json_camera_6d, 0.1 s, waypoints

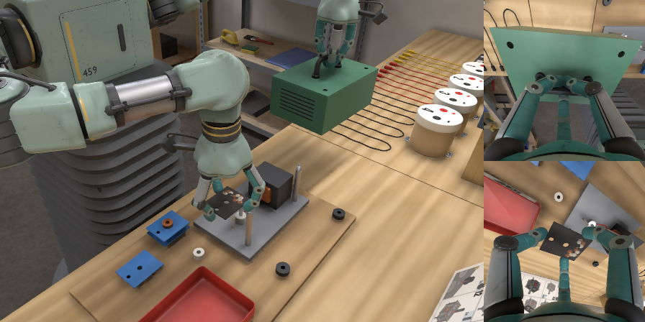R -29 72 691, 1 78 63, 63 -49 60, 62, tips 0 -38 146, 34 20 146, -34 20 147. L 198 -223 870, -2 80 60, -16 59 -79, 0, tips 0 4 146, 5 -5 146, -5 -4 147. Base. Camera 632, 2 -80 -60
{"right": {"position": [-0.029, 0.072, 0.691], "rotation": [-0.774, -0.395, 0.494, 0.633, -0.493, 0.597], "gripper": 0.062, "thumb": [0.000, -0.038, 0.146], "index": [0.034, 0.020, 0.146], "middle": [-0.034, 0.020, 0.147]}, "left": {"position": [0.198, -0.223, 0.870], "rotation": [0.987, 0.112, -0.114, -0.159, 0.588, -0.793], "gripper": 0.000, "thumb": [0.000, 0.004, 0.146], "index": [0.005, -0.005, 0.146], "middle": [-0.005, -0.004, 0.147]}, "base": [0.000, 0.000, 0.000]}

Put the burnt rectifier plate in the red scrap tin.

{"right": {"position": [-0.065, 0.176, 0.615], "rotation": [-0.779, -0.384, 0.495, 0.626, -0.496, 0.601], "gripper": 0.048, "thumb": [0.000, -0.036, 0.146], "index": [0.030, 0.018, 0.145], "middle": [-0.030, 0.017, 0.145]}, "left": {"position": [0.198, -0.225, 0.870], "rotation": [0.987, 0.112, -0.114, -0.159, 0.589, -0.793], "gripper": 0.048, "thumb": [0.000, -0.026, 0.123], "index": [-0.030, 0.017, 0.111], "middle": [0.031, 0.018, 0.110]}, "base": [0.000, 0.001, 0.001]}
